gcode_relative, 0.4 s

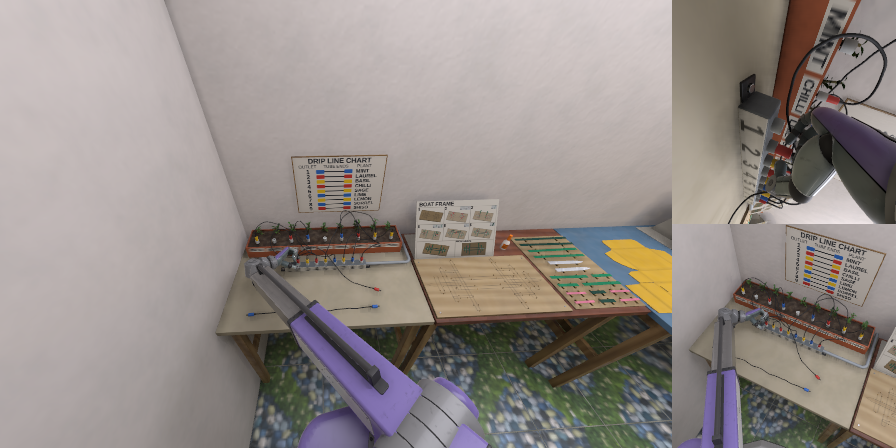R 770 159 57, -16 -90 -41, 98 -17 0, 12, tips 17 26 104, 17 69 105, 7 36 87, -9 31 79, -18 32 70. Base. Camera 39 153 893, 74 -17 -64, -23 -97 0

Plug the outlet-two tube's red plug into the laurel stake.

G91 G1 X-14.3 Y-5.6 Z69.4 A2.1 B-0.6 C-3.2 S9.7
M100 (thumb) 0.0 1.6 -0.5
M100 (index) 0.7 -1.7 -0.5
M100 (middle) -1.0 -0.2 -0.3
